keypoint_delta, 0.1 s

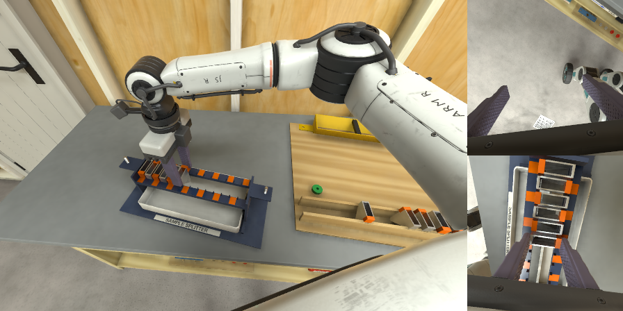R -139 411 302, 0 100 0, 25 0 97, 51. L -462 304 -106, 0 100 0, 83 0 56, 128. Base. Head -17 48. Camera 539, 0 75 66, 100 0 0

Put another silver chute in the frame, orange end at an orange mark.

R501506500495500489501500511 L500500500 B500500500 E501500
